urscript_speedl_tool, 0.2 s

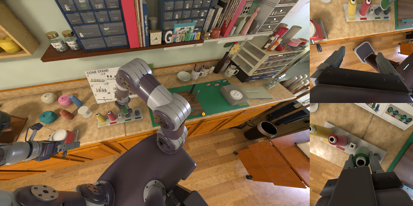R -237 661 415, -25 94 22, 66 0 76, 45. L -433 549 119, 25 90 36, 97 -22 -12, 94. Base. Head -38 56. Camera 828, 0 83 56, 100 0 0

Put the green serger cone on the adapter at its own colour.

speedl(in_tool([0.000, 0.002, 0.000, 0.00, 0.00, 0.00]), a=5) # right
rq_move(159) # right
speedl(in_tool([0.000, 0.000, 0.000, 0.00, 0.00, 0.00]), a=5) # left
rq_move(0) # left
set_base([0.000, 0.000, 0.00])
set_head([0.00, 0.00])
